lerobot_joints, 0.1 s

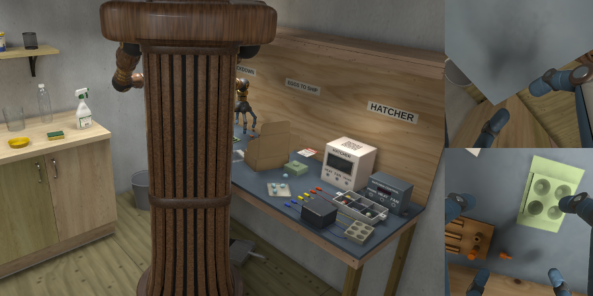R joints -35 57 95 76 -59 -78 -55, 723 -318 943, 0 0 -100, 99 17 0, 159, tips 0 -92 179, 87 0 179, 0 87 179, -86 0 179. L joints 28 52 -78 79 51 -92 95, 729 90 1019, 0 -1 -100, -67 -74 1, 46, tips 0 32 163, 144 0 159, 0 -33 163, -146 0 157. Torso joints 602. Base. Camera -1605 -21 1858, 91 -7 -42, -6 -100 3
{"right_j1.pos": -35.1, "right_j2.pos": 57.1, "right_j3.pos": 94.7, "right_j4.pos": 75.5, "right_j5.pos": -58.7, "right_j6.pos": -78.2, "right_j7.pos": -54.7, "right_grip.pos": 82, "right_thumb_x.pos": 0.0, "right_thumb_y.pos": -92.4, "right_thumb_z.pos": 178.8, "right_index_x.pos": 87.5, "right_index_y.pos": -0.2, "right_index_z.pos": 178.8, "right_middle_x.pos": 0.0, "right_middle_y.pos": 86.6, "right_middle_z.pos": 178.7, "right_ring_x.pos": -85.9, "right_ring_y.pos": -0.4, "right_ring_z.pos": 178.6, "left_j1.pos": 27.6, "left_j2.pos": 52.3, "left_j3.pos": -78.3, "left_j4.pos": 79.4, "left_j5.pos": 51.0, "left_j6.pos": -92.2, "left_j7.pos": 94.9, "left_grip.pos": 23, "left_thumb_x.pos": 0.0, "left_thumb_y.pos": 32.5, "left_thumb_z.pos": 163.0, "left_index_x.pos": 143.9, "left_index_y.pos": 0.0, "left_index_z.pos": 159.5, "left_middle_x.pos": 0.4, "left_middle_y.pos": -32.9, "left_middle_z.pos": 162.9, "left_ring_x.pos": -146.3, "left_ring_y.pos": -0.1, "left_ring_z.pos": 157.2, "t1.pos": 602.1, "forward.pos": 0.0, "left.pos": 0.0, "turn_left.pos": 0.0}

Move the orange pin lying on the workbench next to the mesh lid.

{"right_j1.pos": -34.2, "right_j2.pos": 57.3, "right_j3.pos": 94.6, "right_j4.pos": 74.8, "right_j5.pos": -59.1, "right_j6.pos": -77.9, "right_j7.pos": -52.8, "right_grip.pos": 72, "right_thumb_x.pos": 0.0, "right_thumb_y.pos": -83.7, "right_thumb_z.pos": 178.8, "right_index_x.pos": 75.4, "right_index_y.pos": -0.2, "right_index_z.pos": 178.8, "right_middle_x.pos": 0.0, "right_middle_y.pos": 73.9, "right_middle_z.pos": 178.7, "right_ring_x.pos": -72.8, "right_ring_y.pos": -0.4, "right_ring_z.pos": 178.5, "left_j1.pos": 27.6, "left_j2.pos": 52.3, "left_j3.pos": -78.3, "left_j4.pos": 79.4, "left_j5.pos": 51.0, "left_j6.pos": -92.2, "left_j7.pos": 94.9, "left_grip.pos": 23, "left_thumb_x.pos": 0.0, "left_thumb_y.pos": 32.5, "left_thumb_z.pos": 163.0, "left_index_x.pos": 147.4, "left_index_y.pos": 0.0, "left_index_z.pos": 156.1, "left_middle_x.pos": 0.4, "left_middle_y.pos": -33.0, "left_middle_z.pos": 162.8, "left_ring_x.pos": -146.1, "left_ring_y.pos": -0.1, "left_ring_z.pos": 158.0, "t1.pos": 602.1, "forward.pos": 0.0, "left.pos": 0.0, "turn_left.pos": 0.0}
